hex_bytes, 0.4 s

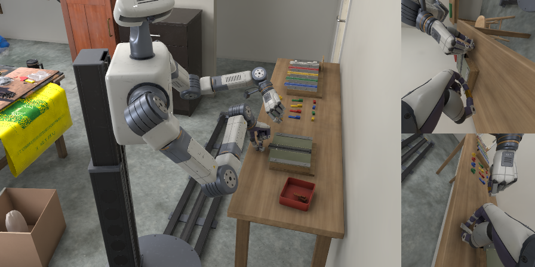R 230 909 1334, 21 97 -16, 60 0 80, 5, tips 15 32 124, 16 60 126, 7 44 69, -10 40 61, -21 40 55. L 348 864 1465, 68 70 -20, 29 0 96, 8, tips 18 -30 107, 19 -62 109, 7 -45 63, -10 -43 56, -22 -42 50. Base. Camera 925, -1 54 84, 100 1 0

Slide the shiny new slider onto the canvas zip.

772799697792804664FFF7F57B58217F18598268018027D480280C7D87F97FE7E9800800800800800800FFF800800800800800800800800800800800800800800800800800800
